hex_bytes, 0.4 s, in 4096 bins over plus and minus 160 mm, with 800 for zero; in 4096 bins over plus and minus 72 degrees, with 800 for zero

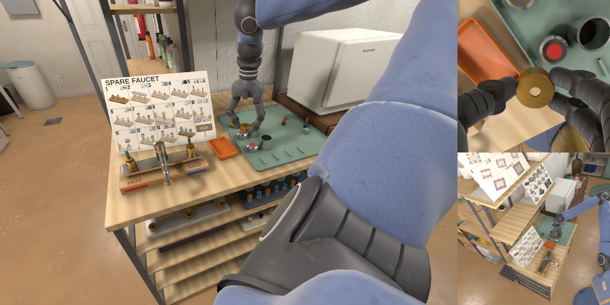R 62 387 673, -1 100 0, 97 1 -24, 31, tips 0 -28 176, 15 25 178, -15 26 178. Base. Head -56 37. Camera 521, 0 61 79, 100 0 0

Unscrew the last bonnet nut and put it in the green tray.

996A1789B8008009BAE558007E880280081580D800817803800800800800800
